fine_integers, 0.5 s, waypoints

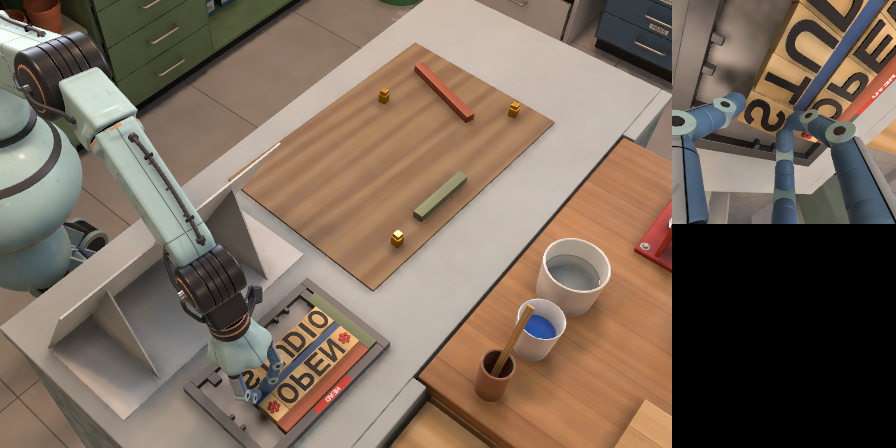R -117 -720 39, 0 -23 -97, -7 -97 23, 30, tips 0 -47 146, 8 6 147, -9 6 147. Base. Camera -458 -1130 1116, 49 37 -79, 61 -79 1
-11719,-71995,3862,29050,-1080,63,2987,0,-4703,14642,846,637,14695,-930,621,14697,0,0,0

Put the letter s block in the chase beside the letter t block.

-11711,-71986,3836,29049,-1082,64,4585,0,-7947,14139,846,238,14595,-621,148,14579,-38,4,1
